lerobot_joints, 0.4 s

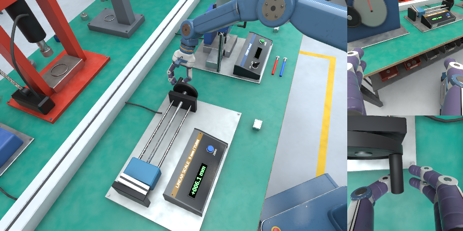R joints 111 66 44 6 -52 -26, 477 -721 66, 38 12 -92, 69 -69 20, 14, tips 0 -18 146, 12 14 146, -12 14 147. L joints 121 41 69 46 -74 -45, 623 328 223, 30 -87 -40, -95 -29 -8, 126, tips 0 75 145, 12 -74 147, -12 -74 147. Torso joints 766. Camera 663 -58 772, -13 -57 -81, -94 34 -9
{"right_j1.pos": 111.1, "right_j2.pos": 66.3, "right_j3.pos": 43.8, "right_j4.pos": 6.5, "right_j5.pos": -51.5, "right_j6.pos": -26.4, "right_grip.pos": 11, "right_thumb_x.pos": 0.0, "right_thumb_y.pos": -17.8, "right_thumb_z.pos": 146.1, "right_index_x.pos": 11.5, "right_index_y.pos": 13.8, "right_index_z.pos": 146.3, "right_middle_x.pos": -11.5, "right_middle_y.pos": 13.8, "right_middle_z.pos": 146.6, "left_j1.pos": 121.1, "left_j2.pos": 41.4, "left_j3.pos": 69.4, "left_j4.pos": 46.0, "left_j5.pos": -73.8, "left_j6.pos": -45.1, "left_grip.pos": 100, "left_thumb_x.pos": 0.0, "left_thumb_y.pos": 75.1, "left_thumb_z.pos": 145.5, "left_index_x.pos": 11.5, "left_index_y.pos": -74.1, "left_index_z.pos": 146.6, "left_middle_x.pos": -11.5, "left_middle_y.pos": -74.1, "left_middle_z.pos": 146.5, "t1.pos": 765.9}

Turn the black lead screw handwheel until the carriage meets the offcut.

{"right_j1.pos": 118.3, "right_j2.pos": 68.3, "right_j3.pos": 46.2, "right_j4.pos": -3.9, "right_j5.pos": -55.1, "right_j6.pos": -19.9, "right_grip.pos": 8, "right_thumb_x.pos": 0.0, "right_thumb_y.pos": -13.8, "right_thumb_z.pos": 144.9, "right_index_x.pos": 11.5, "right_index_y.pos": 14.0, "right_index_z.pos": 146.0, "right_middle_x.pos": -11.5, "right_middle_y.pos": 13.6, "right_middle_z.pos": 146.1, "left_j1.pos": 121.1, "left_j2.pos": 41.4, "left_j3.pos": 69.3, "left_j4.pos": 46.0, "left_j5.pos": -73.8, "left_j6.pos": -45.1, "left_grip.pos": 100, "left_thumb_x.pos": 0.0, "left_thumb_y.pos": 75.1, "left_thumb_z.pos": 145.4, "left_index_x.pos": 11.5, "left_index_y.pos": -74.1, "left_index_z.pos": 146.6, "left_middle_x.pos": -11.5, "left_middle_y.pos": -74.1, "left_middle_z.pos": 146.6, "t1.pos": 766.0}
